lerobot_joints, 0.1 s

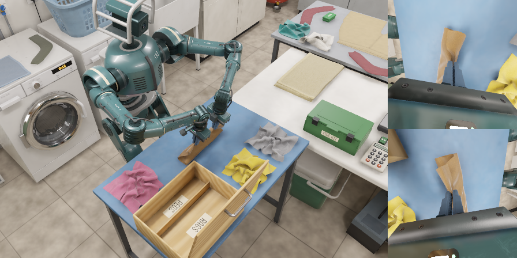R joints 89 15 -101 90 100 -81 -15, 408 -10 895, -19 1 -98, -98 2 19, 5. L joints 86 35 -98 101 95 -85 -26, 413 127 894, -19 -1 -98, 98 -1 -19, 2. Torso joints 395. Base. Camera 1140 -798 2084, -48 51 -72, 75 66 -4
{"right_j1.pos": 88.6, "right_j2.pos": 15.3, "right_j3.pos": -101.1, "right_j4.pos": 90.3, "right_j5.pos": 99.5, "right_j6.pos": -80.9, "right_j7.pos": -15.2, "right_grip.pos": 5, "left_j1.pos": 85.8, "left_j2.pos": 35.3, "left_j3.pos": -97.7, "left_j4.pos": 100.7, "left_j5.pos": 94.9, "left_j6.pos": -84.5, "left_j7.pos": -25.7, "left_grip.pos": 2, "t1.pos": 395.3, "forward.pos": 0.0, "left.pos": 0.0, "turn_left.pos": 0.0}

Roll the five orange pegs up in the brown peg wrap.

{"right_j1.pos": 86.6, "right_j2.pos": 13.4, "right_j3.pos": -101.9, "right_j4.pos": 83.0, "right_j5.pos": 101.6, "right_j6.pos": -81.0, "right_j7.pos": -21.0, "right_grip.pos": 5, "left_j1.pos": 83.7, "left_j2.pos": 32.4, "left_j3.pos": -98.0, "left_j4.pos": 93.2, "left_j5.pos": 96.2, "left_j6.pos": -85.1, "left_j7.pos": -30.4, "left_grip.pos": 0, "t1.pos": 396.7, "forward.pos": -0.2, "left.pos": 0.0, "turn_left.pos": 0.0}
